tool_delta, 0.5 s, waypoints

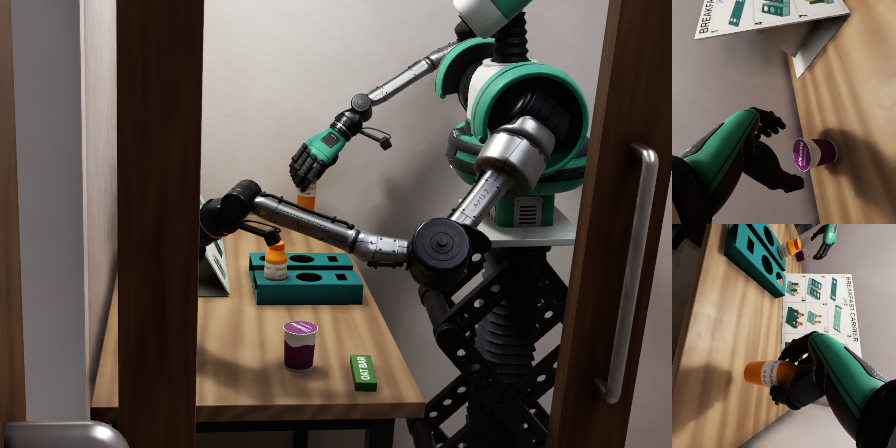R -32 568 2185, -44 87 22, -43 1 -90, 37, tips 15 20 124, 22 73 126, 4 72 125, -12 66 122, -27 69 109. L -263 588 1518, -47 84 -27, 52 1 -86, 81, tips 15 1 124, 21 -95 125, 4 -95 126, -13 -96 122, -27 -95 107. Base. Camera 699, 2 29 96, 100 -6 0

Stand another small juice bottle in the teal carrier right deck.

R519626473483500471485t501521495i499487497m500494498l500500500 L500500499500500500499t500500500i500500500m500500500r500500500l500498500 B500500500
